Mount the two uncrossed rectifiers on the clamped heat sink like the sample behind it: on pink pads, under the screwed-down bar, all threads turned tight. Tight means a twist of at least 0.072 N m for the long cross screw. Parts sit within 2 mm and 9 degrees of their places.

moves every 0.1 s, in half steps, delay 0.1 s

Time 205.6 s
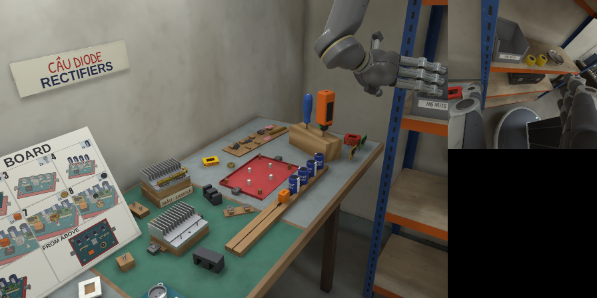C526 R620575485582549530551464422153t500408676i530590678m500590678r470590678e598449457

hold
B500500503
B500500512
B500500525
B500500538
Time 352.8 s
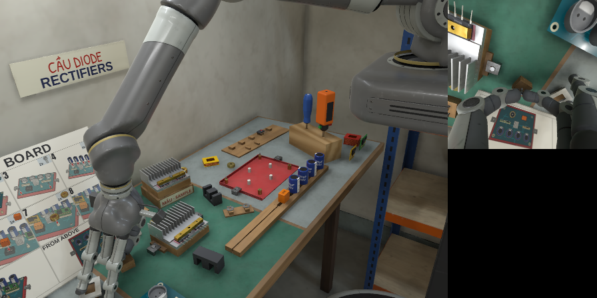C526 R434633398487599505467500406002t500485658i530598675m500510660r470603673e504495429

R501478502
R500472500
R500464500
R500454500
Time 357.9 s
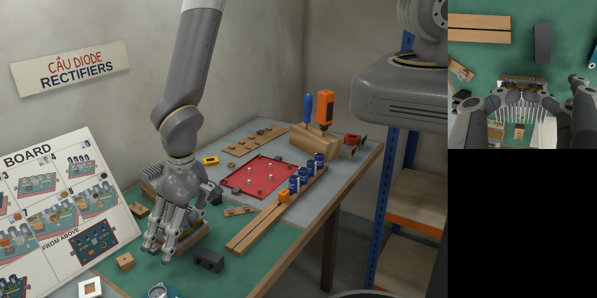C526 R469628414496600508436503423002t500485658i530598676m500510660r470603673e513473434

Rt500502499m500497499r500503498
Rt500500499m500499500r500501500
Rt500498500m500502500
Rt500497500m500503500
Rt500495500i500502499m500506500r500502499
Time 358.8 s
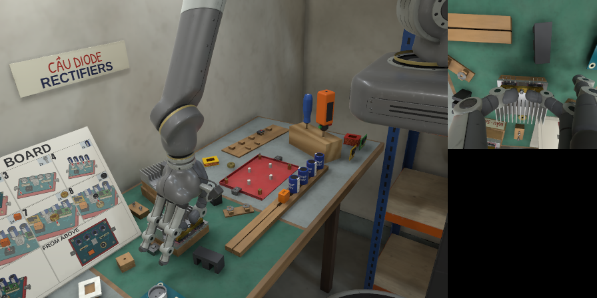C526 R469628415496600508436503423012t500481658i530608669m500516660r470609669e513473434

Ri500509493r500505496
Ri500505495r500505496
R500498500i500503497
R500494500i500502498r500505496
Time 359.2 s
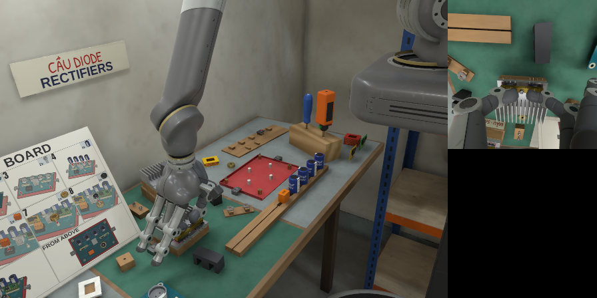C526 R469628415496600508436503423013t500481658i530623659m500517660r470615665e513473434

R501488502i500503497r500505496
R501480502r500505496
R500470500i500505496r500505495
R500456500i500503497
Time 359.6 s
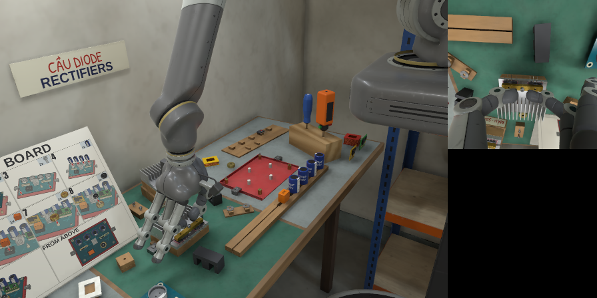C526 R469626415496600508436503423013t500481658i530620661m500517660r470621660e514471434

R502442499501500502500i500504496
R502432499501500504500
R502428499502500506500
R501434502502500506500
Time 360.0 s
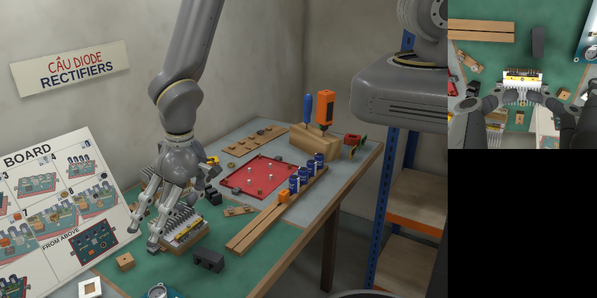C526 R469614414494599508436502423013t500481658i530624657m500517660r470624657e520461435

R501446502501500504500
R500460500
R499476498501500502500
R500488500
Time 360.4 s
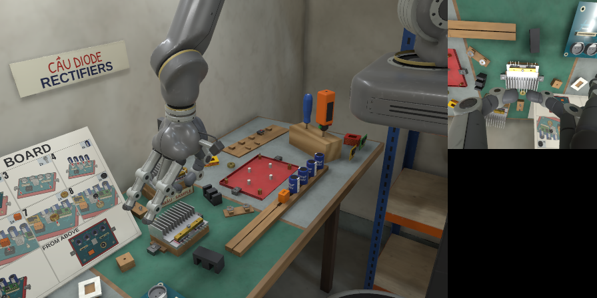C526 R469602415490599509436500423013t500481658i530625657m500517660r470624657e527452436

hold
hold
R500500500
hold
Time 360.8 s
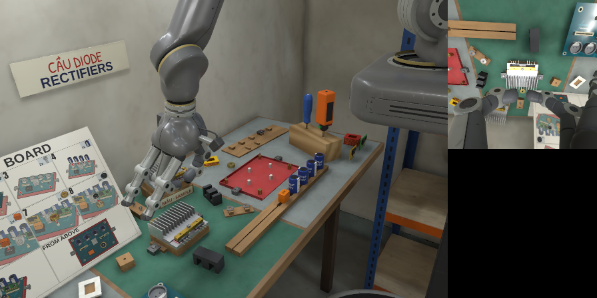C526 R469600415489599509436500423013t500481658i530625657m500517660r470624657e528451435

B497500499
B490500497
B479500492
B467501485
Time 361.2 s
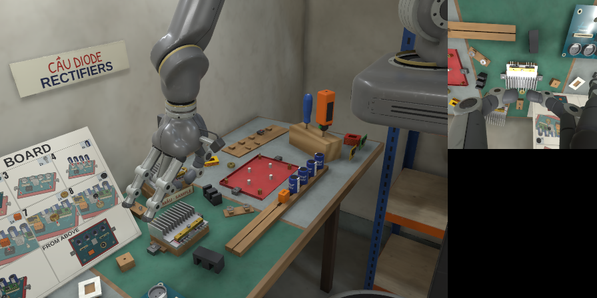C526 R470600413489599509437500423013t500481658i530625657m500517660r470624657e529451434

B458501478
B450502476
B443502475
B438503475
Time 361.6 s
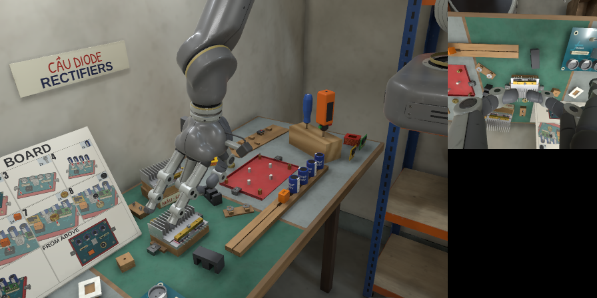C526 R485600407490599509434500425013t500481658i530625657m500517660r470624657e544451426

R502498499 B435503475
B435503476
B436503479
B440503481
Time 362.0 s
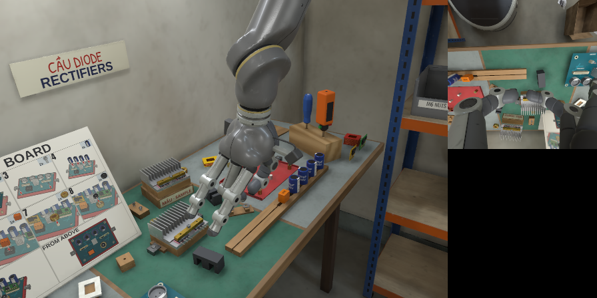C526 R507600398490599510429500429013t500481658i530625657m500517660r470624657e567451413

B444503484
R500500500 B451503487
B460502491
B470502495
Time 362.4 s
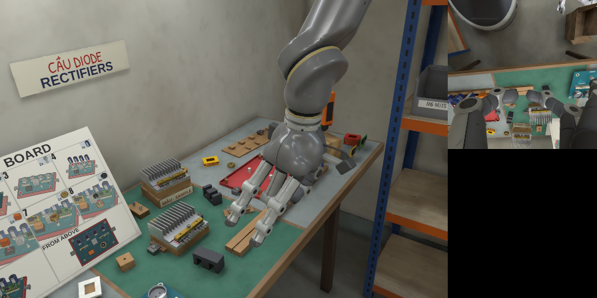C526 R526600389491599511425500434013t500481658i530625657m500517660r470624657e587451400

B481502497
B492502500
hold
hold
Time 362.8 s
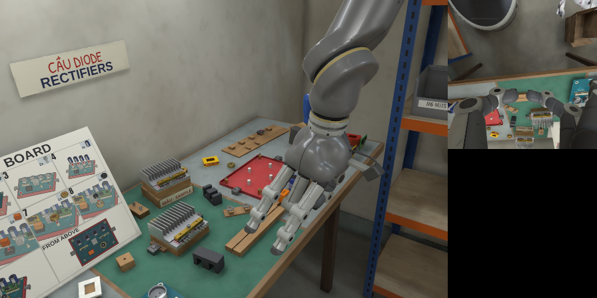C526 R532599384491599511424500435013t500481658i530625657m500517660r470624657e594451394

hold
hold
R500500500
hold
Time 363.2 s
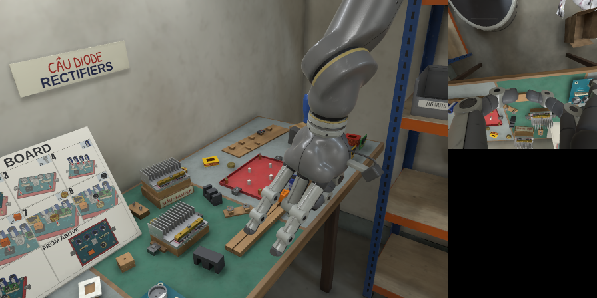C526 R532600384491599511424500435013t500481658i530625657m500517660r470624657e593451395

hold
hold
B500500500
Rt500493508i500496504m500507507r500496504
Rt500472519i500486511m500528518r500486511
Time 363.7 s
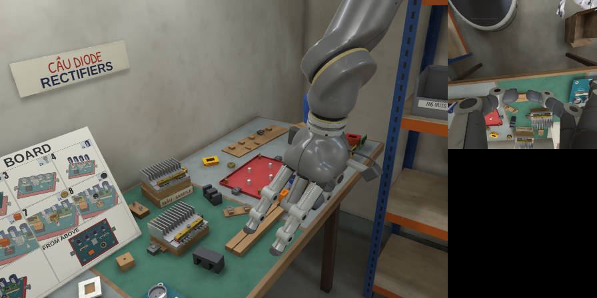C526 R532600384491599511424500435013t500481658i530625657m500517660r470624657e593451395

Rt500448521i500474518m500555520r500475517
Rt500441512i500474516m500563510r500472517
Rt500453501i500479511r500479511
Rt500472496m500522496
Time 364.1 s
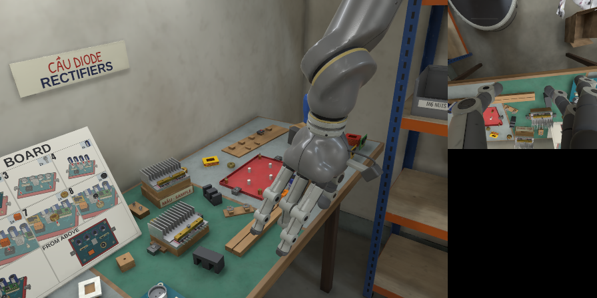C526 R532600384491599511424500435108t500437681i530603673m500568682r470602673e593451395

Rt500485496
Rm500503499
Rt500500499i500495501m500498500r500496501
R502500503500502500500t500511499i500487500m500489499r500487500
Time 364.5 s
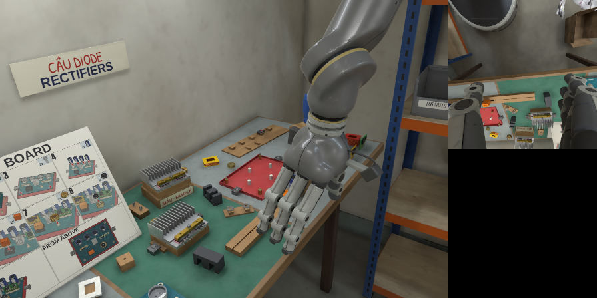C526 R532600384491599511424500435153t500408676i530592678m500590678r470591678e593451395

R503498508497506500500i500488500m500489500
R505498514494510499500t500510499i500490499m500490499r500489499
R509498519494516499500t500508500i500489500m500489500r500489500
R512496526492522499500t500507500i500488500m500489500r500488500
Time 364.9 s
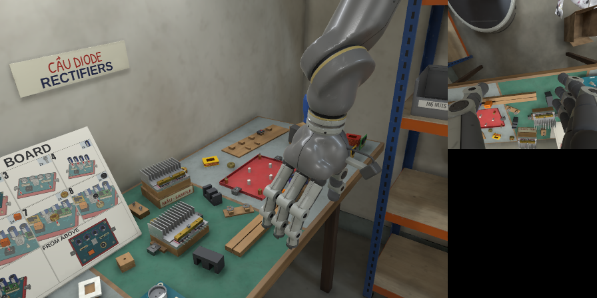C526 R533599386492599509421499438135t500420676i530578678m500578678r470577678e594451397

R516496533489526498500t500506500i500488500m500489500r500488500
R518496539486530498500t500507500i500489500m500489500r500488500
R518494541486534498500t500507500i500488500m500489500r500488500
R518494541486534498500t500508500i500488500m500489500r500488500
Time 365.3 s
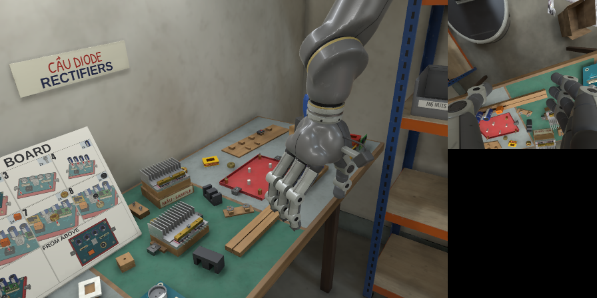C526 R536599392494600503411496455114t500427676i530563678m500564678r470563678e598451404

R519496540486534498500t500509500i500488500m500488500r500488500
R521496542486534498500t500510500i500488500m500488500r500488500
R521496542486534498500t500511500i500495500m500490500r500495500
R519494540486534498500t500511500i500495500m500495500r500495500
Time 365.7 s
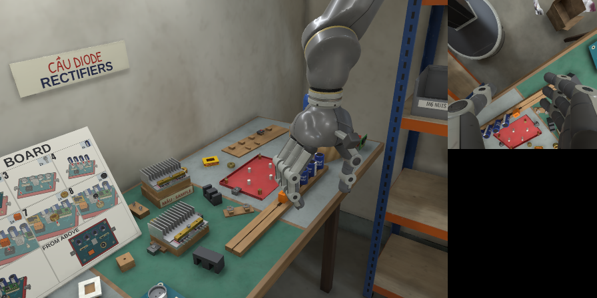C526 R539598400495600495403494477094t500435676i530551678m500552678r470550678e603450414

R519494543486534498500t500511500i500497500m500497500
R519496543486534501500t500510500
R521496542486534501500t500500499m500498500
R521496542486534501500t500502500i500497500m500497500r500497500
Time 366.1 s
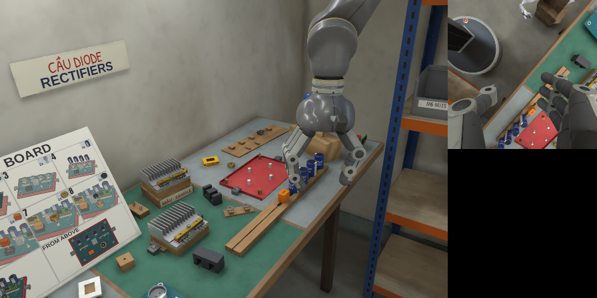C526 R544596410493599485400494508073t500448676i530544678m500545678r470544678e610451423

R521496542487534502500t500505500i500499500m500499500r500499500
R521496542488536504500t500504500i500499500m500499500r500499500
R522494541488536504500t500502500i500501500m500501500r500501500
R522494541488534504500t500502500
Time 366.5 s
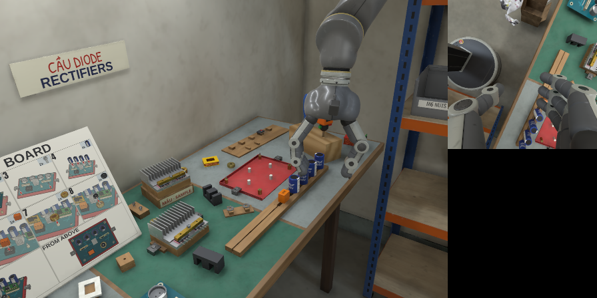C526 R549595420487597478406495535068t500452676i530543678m500543678r470543678e619451431

R522496541487534507500
R521496542489534508500
R522496541490534510500
R521496539490534510500
